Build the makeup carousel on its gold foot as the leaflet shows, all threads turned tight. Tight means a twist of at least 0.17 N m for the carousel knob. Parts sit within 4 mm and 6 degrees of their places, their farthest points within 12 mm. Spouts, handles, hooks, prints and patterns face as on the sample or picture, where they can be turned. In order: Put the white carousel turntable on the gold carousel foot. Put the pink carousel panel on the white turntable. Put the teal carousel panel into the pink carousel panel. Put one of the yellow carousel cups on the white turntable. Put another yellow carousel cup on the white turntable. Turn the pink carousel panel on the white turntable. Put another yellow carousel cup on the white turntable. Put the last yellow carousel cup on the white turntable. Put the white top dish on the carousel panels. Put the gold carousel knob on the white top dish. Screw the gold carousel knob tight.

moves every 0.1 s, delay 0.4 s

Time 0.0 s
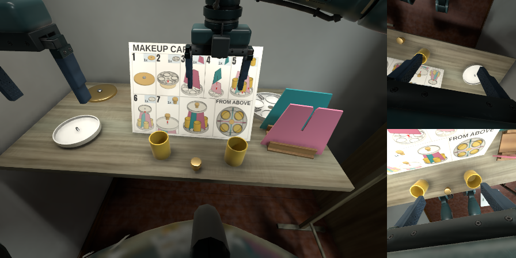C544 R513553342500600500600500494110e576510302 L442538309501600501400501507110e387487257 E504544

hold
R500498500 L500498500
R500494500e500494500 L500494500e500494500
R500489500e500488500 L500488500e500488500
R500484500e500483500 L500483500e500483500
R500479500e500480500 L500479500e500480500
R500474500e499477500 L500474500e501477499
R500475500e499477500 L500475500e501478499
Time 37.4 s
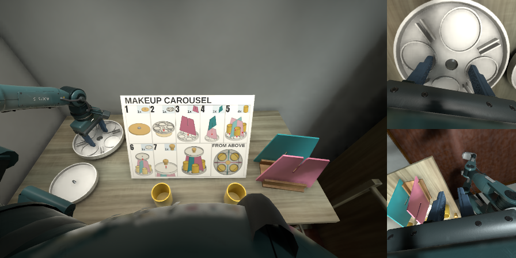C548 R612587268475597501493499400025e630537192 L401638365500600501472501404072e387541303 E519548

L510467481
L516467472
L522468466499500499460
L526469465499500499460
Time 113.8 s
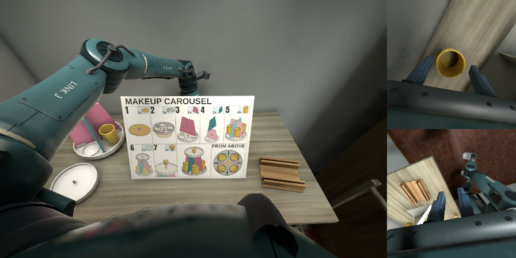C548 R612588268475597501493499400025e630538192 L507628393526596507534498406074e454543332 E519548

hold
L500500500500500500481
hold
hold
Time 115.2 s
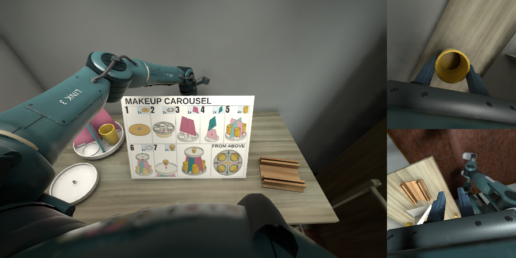C548 R612588268475597501493499400025e630538193 L507632393526596508534499406057e454547331 E519548

L498466499
L495457497
L488453493e470468500
L481454488e463469497
L477454486e462467493
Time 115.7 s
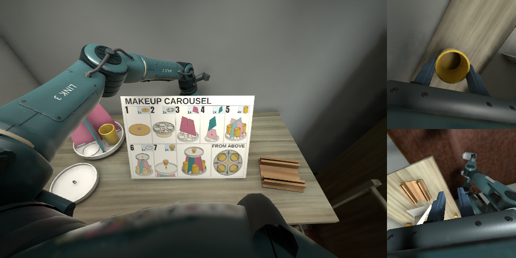C548 R612588268475597501493499400025e630538192 L507626393526596508534499406057e453544332 E519548

L476454486e466467490
L477455486
L477455486
L476455486
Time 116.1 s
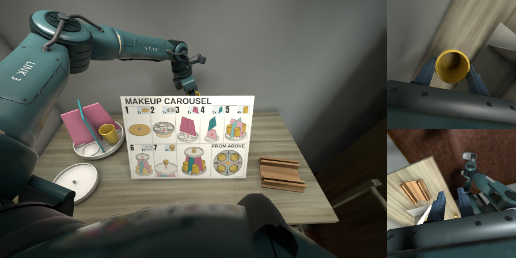C548 R612588268475597501493499400025e630538192 L501606389526596509534500406057e441530332 E519548

L476455486
L475455485499500500500
L475456484499499500500e472489482
L472459482499497500500e470494481
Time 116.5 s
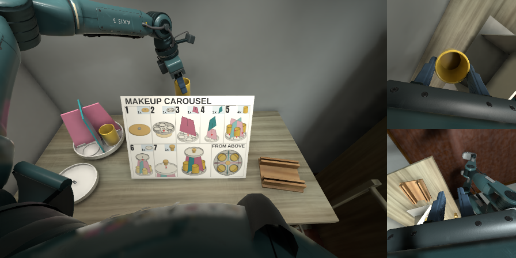C548 R612588268475597501493499400025e630538193 L490586383526596509533500406057e426517327 E519548

L468463481499495500500e469495478
L465469478500493500500
L462475475500491501500
L459483473499488501500
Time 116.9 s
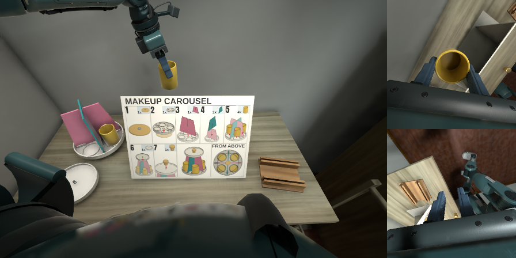C548 R612588268475597501493499400025e630538193 L479566377526596510534500406057e413510319 E519548

L457490472499486500500
L456498471499484500500
L456505470499482500500
L458511471499482500500
